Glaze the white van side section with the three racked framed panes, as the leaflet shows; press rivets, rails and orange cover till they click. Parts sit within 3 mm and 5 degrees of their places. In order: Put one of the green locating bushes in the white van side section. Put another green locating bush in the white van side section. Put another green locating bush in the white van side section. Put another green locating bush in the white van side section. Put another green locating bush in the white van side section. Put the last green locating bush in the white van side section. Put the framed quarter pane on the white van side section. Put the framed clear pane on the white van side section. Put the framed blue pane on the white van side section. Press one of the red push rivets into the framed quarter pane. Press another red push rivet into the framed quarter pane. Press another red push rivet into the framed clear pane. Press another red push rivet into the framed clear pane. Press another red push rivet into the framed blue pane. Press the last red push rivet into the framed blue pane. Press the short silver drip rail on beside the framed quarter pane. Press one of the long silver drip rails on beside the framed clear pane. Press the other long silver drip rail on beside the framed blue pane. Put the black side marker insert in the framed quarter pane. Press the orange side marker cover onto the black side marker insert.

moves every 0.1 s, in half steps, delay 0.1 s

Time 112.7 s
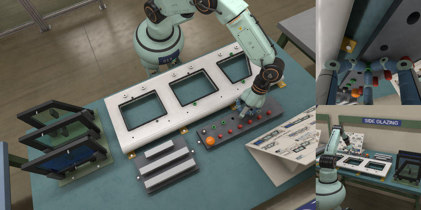C561 R575711345477594475543486411013t500485632i513507632m488507632e537610416

Ri503502500
Rt500498500m498502500
hold
Rt500499501i500501501m499501501
hold
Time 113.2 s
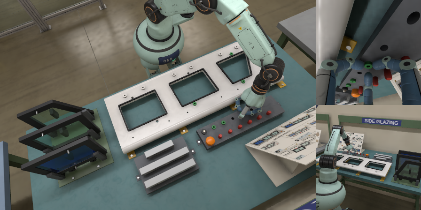C561 R575711345477594475543486411023t500481633i517510633m483510633e537609416

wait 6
R500498500502500498500t500497500i503502500m497502500
R500498500503500497500
R500498500503500497500
R500498500505500495500
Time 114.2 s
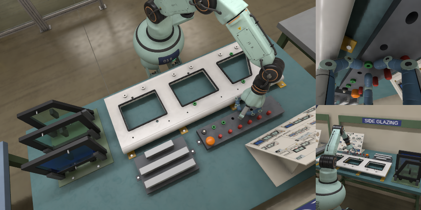C561 R575710345479595477542487410028t500478633i519511633m481511633e536609416

R500498500505500495500
R500498500505500497500
R500498500505500497500
R500498500503500495500
